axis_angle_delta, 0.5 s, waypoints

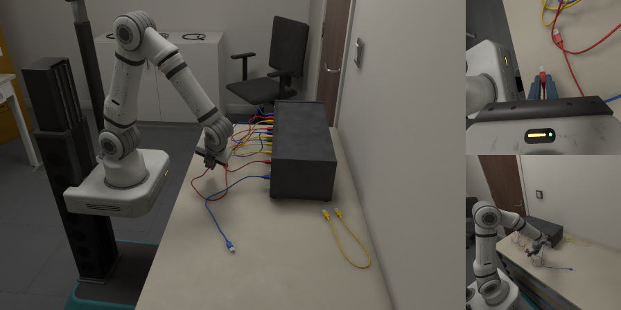R 381 -1 59, -25 46 -85, 93 -12 -34, 10. Base. Camera 629 -1067 745, -13 85 -51, 99 15 -1

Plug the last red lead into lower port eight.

position: 3.6 1.2 2.4; rotation: 0.33 0.62 -0.71 40.6; gripper: 0.0
base: 0.0 0.0 0.0
